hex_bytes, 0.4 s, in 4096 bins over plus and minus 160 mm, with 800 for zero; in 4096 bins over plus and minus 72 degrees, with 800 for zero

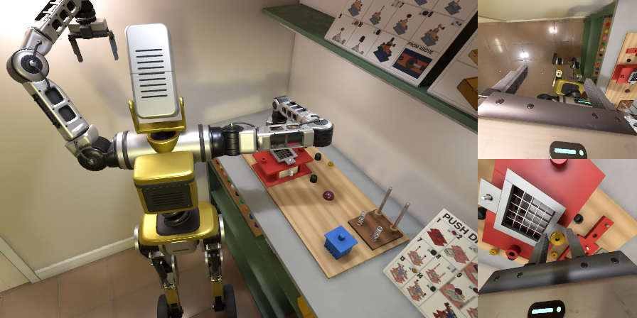R 179 856 1083, 0 100 0, -94 0 35, 36. L -494 420 1015, 0 100 0, 99 0 16, 110. Base. Camera 987, 0 66 75, 100 0 0

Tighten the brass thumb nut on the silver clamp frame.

7FC8008068007FE89DFFF800800800800800800000800800800
